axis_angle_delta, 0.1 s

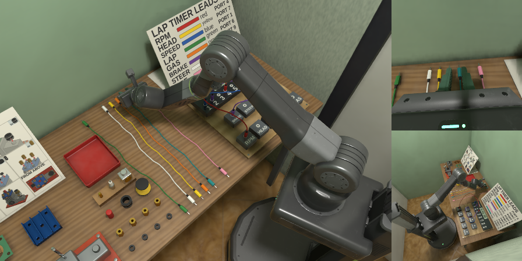R 851 -62 67, 76 -29 -59, -35 -94 0, 20. Base. Camera 235 557 1042, 24 -50 -83, -89 -45 1

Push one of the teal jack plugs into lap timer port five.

position: 0.6 -0.7 -1.7; rotation: -0.08 -0.01 -1.00 0.4
base: 0.0 0.0 0.0
